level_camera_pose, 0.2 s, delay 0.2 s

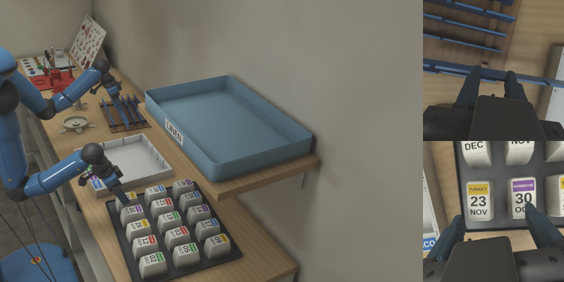R -281 1032 1220, 34 92 20, 50 0 -87, 94. L -406 1006 1864, 27 96 12, 43 -1 -90, 39. Base. Camera 1141, 3 54 84, 100 -6 0
R430758555534592520550500413094 L398752716527596512543499410039 B500500500

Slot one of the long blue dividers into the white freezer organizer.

L408752693527596511545498411031
